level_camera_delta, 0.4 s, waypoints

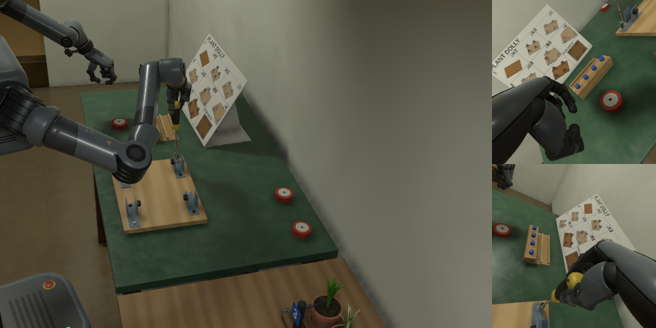R -143 981 1662, -4 100 2, 23 -1 97, 24, tips 21 27 126, 25 66 126, 6 67 121, -14 43 56. L -444 1076 1964, 0 100 1, -100 0 -2, 8, tips 17 -29 107, 25 -64 109, 6 -44 75, -13 -40 67. Base. Camera 2022, 5 58 81, 100 -9 0

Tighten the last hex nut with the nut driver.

R498501504500601500485t505542482i498477492m500481492r500500500 L501500500500500500501t500500500i500500500m500500500r500500500 B500500500
